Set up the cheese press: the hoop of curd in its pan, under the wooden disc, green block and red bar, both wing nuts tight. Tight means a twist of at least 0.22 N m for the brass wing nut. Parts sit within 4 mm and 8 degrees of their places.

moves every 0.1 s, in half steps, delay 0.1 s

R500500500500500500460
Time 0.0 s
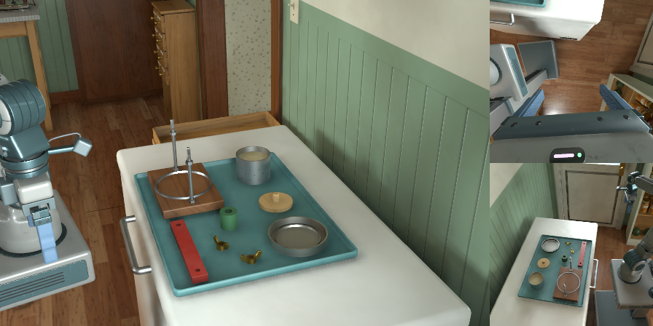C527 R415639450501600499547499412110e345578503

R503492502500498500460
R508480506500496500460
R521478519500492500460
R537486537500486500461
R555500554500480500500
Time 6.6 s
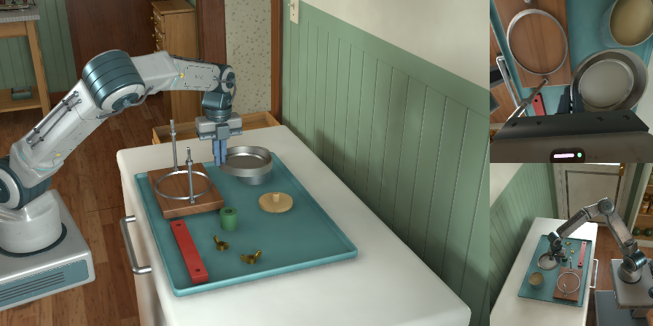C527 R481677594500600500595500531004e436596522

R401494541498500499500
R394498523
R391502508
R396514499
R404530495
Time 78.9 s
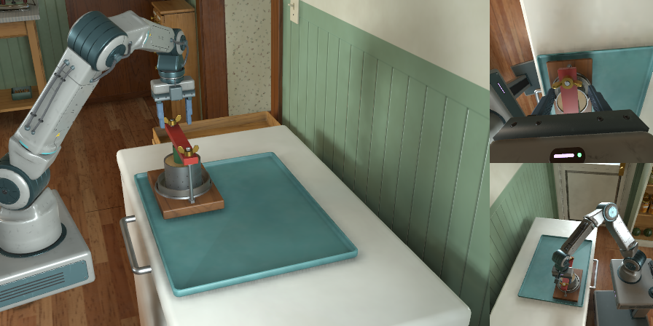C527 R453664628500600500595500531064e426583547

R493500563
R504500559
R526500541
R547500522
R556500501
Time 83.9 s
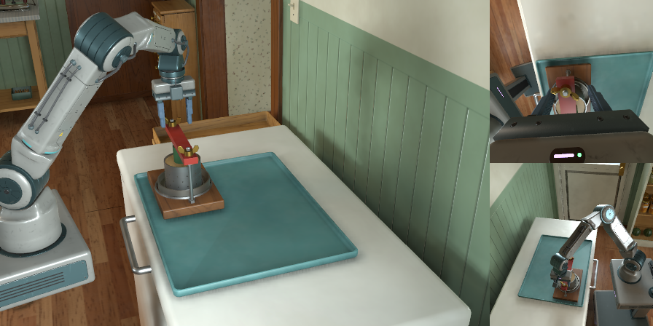C527 R452665635500600500595500531064e429586554

R526500541e519522538
R545502523e519522525
R556500501
R554500484
R538500461
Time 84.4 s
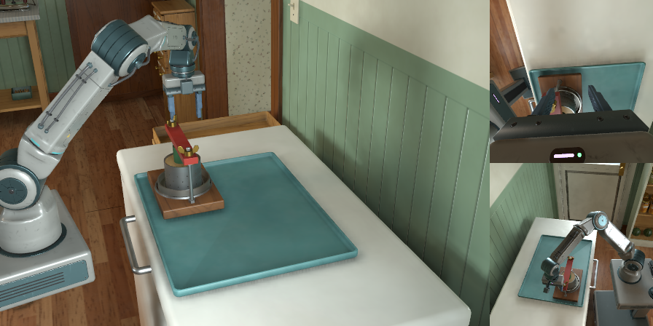C527 R460666642500600500595500532064e434591560

R518500445
R503500438
R493500441
R475500454
R458500469e466470475
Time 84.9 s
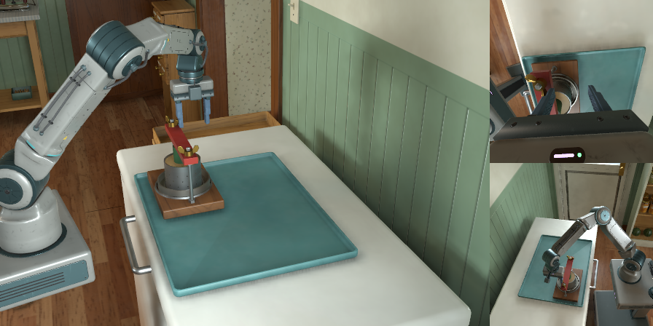C527 R464666628500600500595500531064e431587547

R446500475
R442500482
R452498518
R466498555
R483502550
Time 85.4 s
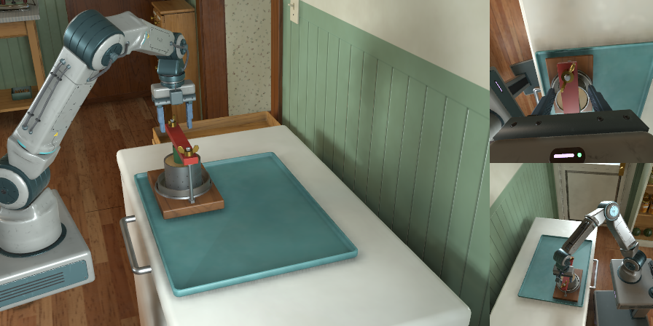C527 R452665625501600500595499531064e424582546

hold
hold
hold
R500500503
hold
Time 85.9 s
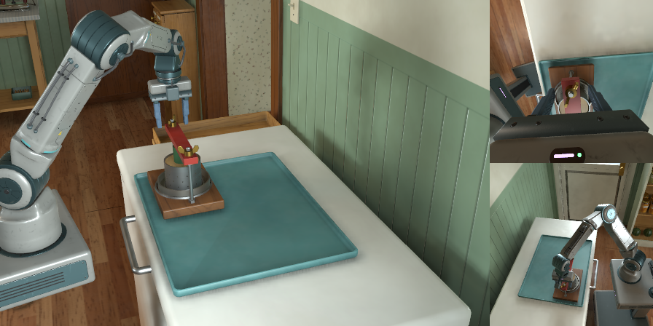C527 R450666632500600500595500531064e426583550

R498500499500500500460
R500500500500500500460
R500500500500500500460
R500500500500500500475
R501500498500504500500
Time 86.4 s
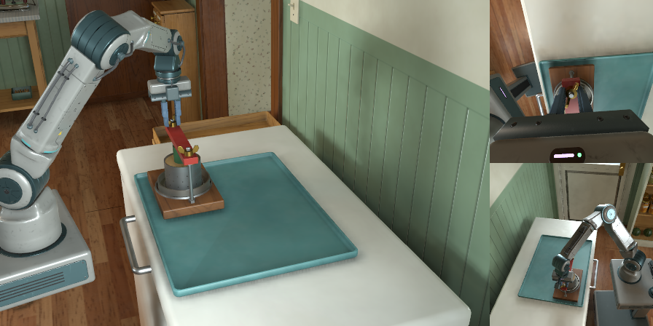C527 R449666632500600500595500531021e426583550

R501500498500526500500
R501500498500554500500
R500500500500576500500e468480518
R500500500498588499500e473484514
R500500500498590499500e485492509
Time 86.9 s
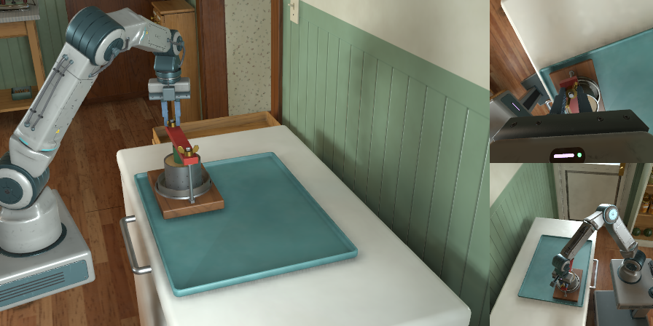C527 R449666632500600501600500497021e422581552

R500500500500586500500e499500502
R500500500500574500500
R500500500500562500500e499500502
R500500500498554499500e504502498
R500500500498550499500
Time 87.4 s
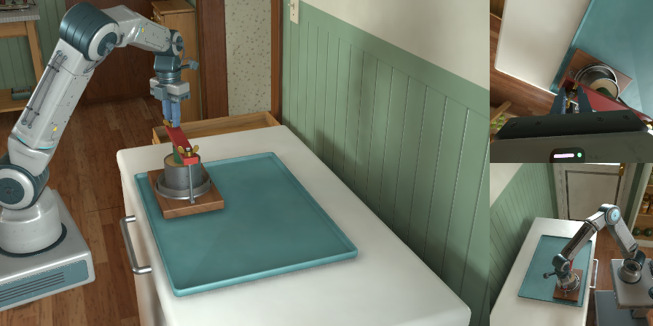C527 R449666632500600500570500428021e421580553

R500500500500548500500e503502500
R500500500500548500500
R500500500500548500500
R500500500500494500500
hold
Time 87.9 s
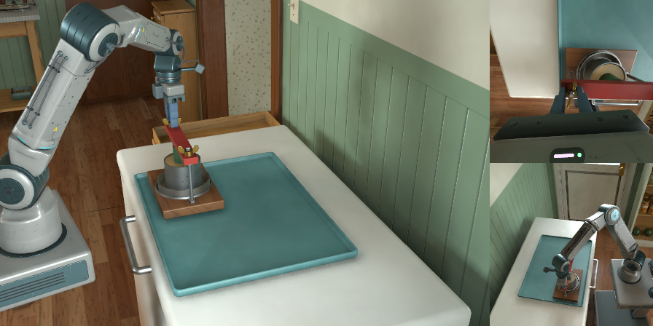C527 R449666632500600500538500408021e420580554

hold
hold
hold
R500500500500498500540
R500500500500498500540
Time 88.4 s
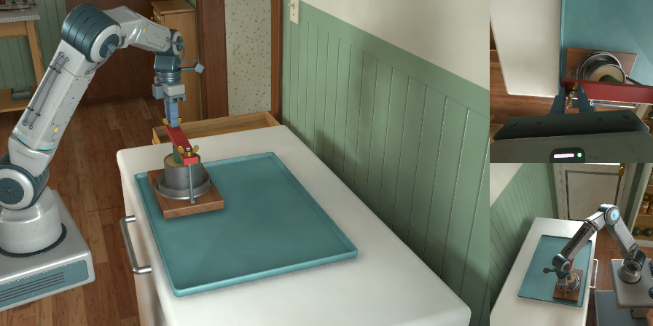C527 R449666632500600500547500412038e421580553

R500500500500498500531
hold
hold
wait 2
R500490500
R500474500
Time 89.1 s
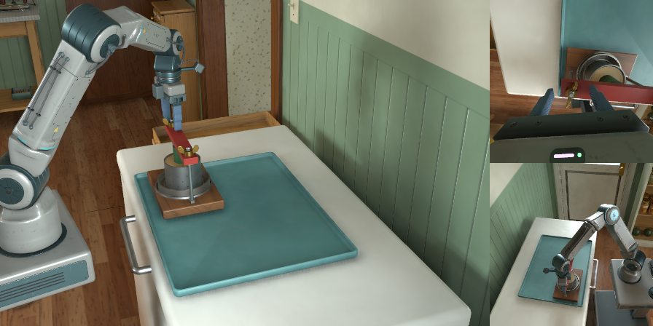C527 R449666632500600500547500412069e421580553

R498454499
R497438495
R485430483e456474485
R474430472e438466479
R464442461
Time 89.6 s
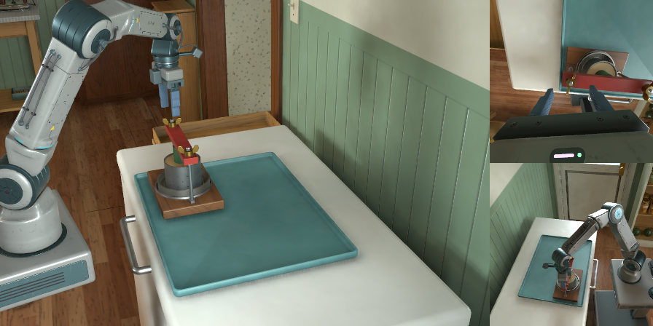C527 R448653630500600500547500412069e415577550

R462460457
R470478464
R479488475
R489496488
hold
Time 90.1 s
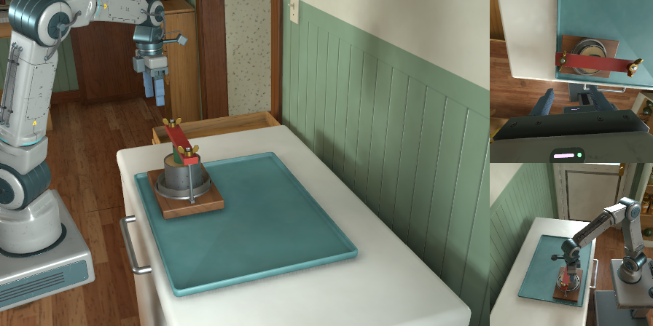C527 R440643621500600500547500412069e398569545

hold
hold
hold
hold
hold
